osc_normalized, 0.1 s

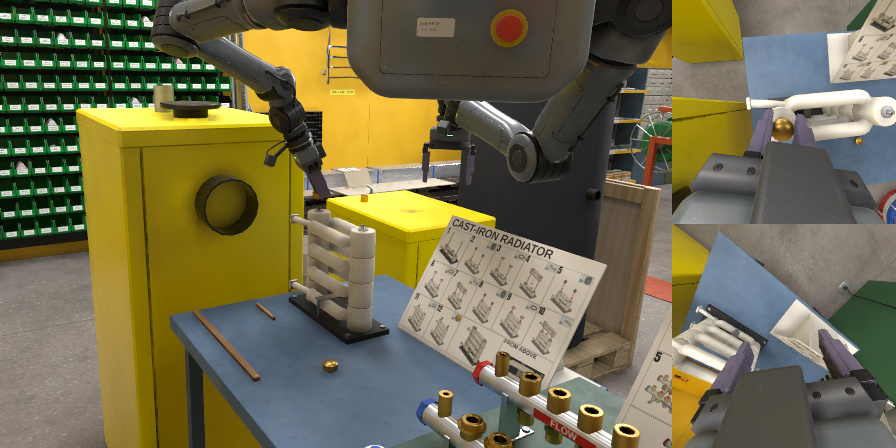R 535 6 347, 0 0 -100, 0 -100 0, 94. L 496 312 304, 20 -39 -90, -89 -45 -1, 31. Base. Camera -940 15 608, 95 17 -26, 18 -98 3

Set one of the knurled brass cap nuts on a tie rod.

[0.000, 0.000, 0.000, 0.000, 0.000, 0.000, -1.00, 0.001, -0.002, -0.041, 0.024, 0.009, 0.007, 1.00, 0.000, 0.000, 0.000]
